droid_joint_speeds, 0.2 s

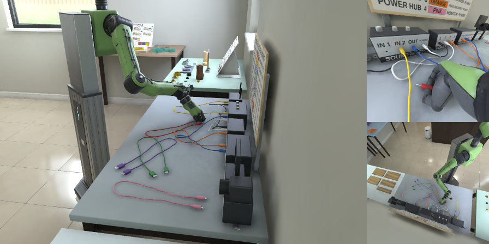R joints -21 43 100 -69 125, 360 -495 -4, 41 1 -91, -12 -99 -6, 0, tips 18 35 106, 20 56 107, 6 43 67, -10 40 59. Torso joints 763. Base. Camera -641 -1633 663, 56 72 -41, 79 -61 0

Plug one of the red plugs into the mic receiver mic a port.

[-0.04, 0.06, 0.10, -0.08, 0.05, 1.00, 0.000, 0.000, 0.000, 0.000, 0.000, 0.000, 0.000, 0.000, -0.005, 0.000, 0.003, -0.007, 0.000, 0.000, 0.000, 0.00]
